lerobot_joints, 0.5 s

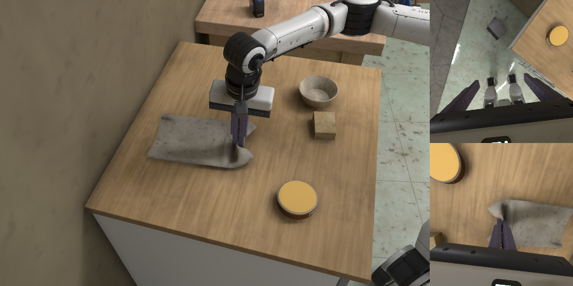R joints 83 64 -76 74 -97 95 -40, 509 -492 25, 4 -3 -100, 75 -66 5, 3. L joints 119 8 -90 91 -62 93 -96, 372 -31 179, 0 0 -100, 0 -100 0, 128. Torso joints 333. Camera 799 13 730, -26 -58 -77, -88 47 -6
{"right_j1.pos": 83.1, "right_j2.pos": 64.1, "right_j3.pos": -75.7, "right_j4.pos": 74.1, "right_j5.pos": -97.4, "right_j6.pos": 95.2, "right_j7.pos": -39.7, "right_grip.pos": 3, "left_j1.pos": 118.5, "left_j2.pos": 8.0, "left_j3.pos": -89.9, "left_j4.pos": 91.0, "left_j5.pos": -61.7, "left_j6.pos": 93.3, "left_j7.pos": -96.1, "left_grip.pos": 100, "t1.pos": 333.1}

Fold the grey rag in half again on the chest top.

{"right_j1.pos": 86.7, "right_j2.pos": 61.8, "right_j3.pos": -74.7, "right_j4.pos": 69.4, "right_j5.pos": -98.1, "right_j6.pos": 99.1, "right_j7.pos": -42.0, "right_grip.pos": 0, "left_j1.pos": 118.5, "left_j2.pos": 8.0, "left_j3.pos": -90.0, "left_j4.pos": 91.0, "left_j5.pos": -61.7, "left_j6.pos": 93.3, "left_j7.pos": -96.1, "left_grip.pos": 100, "t1.pos": 333.3}
